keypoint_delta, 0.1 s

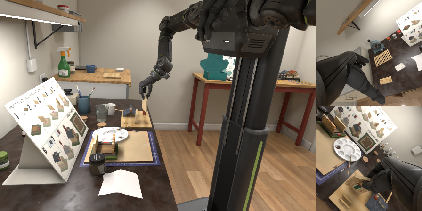R -49 314 1094, -2 100 1, -96 -2 -29, 0, tips 13 30 105, 14 46 106, 6 37 56, -8 35 50, -18 34 45. L 120 -9 409, 0 100 0, 92 0 39, 81, tips 13 10 103, 18 -89 104, 3 -90 105, -11 -90 102, -24 -88 86. Base. Camera 478, 2 31 95, 100 -7 0

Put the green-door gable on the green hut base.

R472496430488499504495498491t501509497i501491497m500500500r500500500l500499501 L500500500499500500499500500 B500500500
